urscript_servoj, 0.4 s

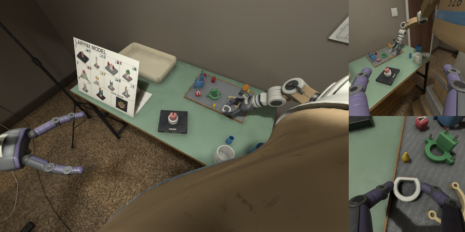R joints -16 50 18 66 -59 7 104, 306 -526 29, 55 34 -76, 52 -85 -1, 46, tips 0 -31 146, 0 32 146. L joints 48 46 -42 106 -65 36 132, 314 89 342, -24 -93 -28, -96 26 -4, 126, tips 0 75 146, 0 -74 147. Torso joints 611. Base. Camera 74 -38 666, 46 -28 -84, -53 -85 0
servoj([-0.2877, 0.8756, 0.3057, 1.1481, -1.0300, 0.1145, 1.8081]) # right
rq_move(161) # right
set_thumb([0.000, -0.031, 0.146]) # right
set_index([0.000, 0.032, 0.146]) # right
servoj([0.8398, 0.7943, -0.7347, 1.8492, -1.1321, 0.6257, 2.3089]) # left
rq_move(0) # left
set_thumb([0.000, 0.075, 0.146]) # left
set_index([0.000, -0.074, 0.147]) # left
set_torso([0.611])
set_base([0.000, 0.000, 0.0000])

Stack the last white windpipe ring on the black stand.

servoj([-0.3696, 0.7468, 0.4593, 1.5714, -1.0089, -0.2017, 2.1530]) # right
rq_move(192) # right
set_thumb([0.000, -0.017, 0.143]) # right
set_index([0.000, 0.012, 0.141]) # right
servoj([0.8402, 0.7946, -0.7351, 1.8478, -1.1324, 0.6268, 2.3077]) # left
set_base([0.000, 0.000, -0.0003])
